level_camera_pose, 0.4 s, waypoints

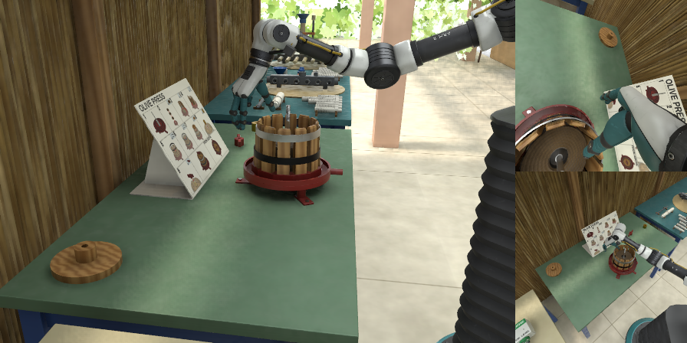R -4 331 1277, 20 96 20, -78 28 -56, 96, tips 15 -10 124, 24 103 125, 6 103 126, -10 39 73, -21 38 65. Base. Camera 560, 0 36 93, 100 0 0
R499583569520596520422528444096t500500500i500500500m500500500r500500500l500500500 B500500500

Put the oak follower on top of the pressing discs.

Rt500498500i500503499m500503499r500501494l500501495 B502500501
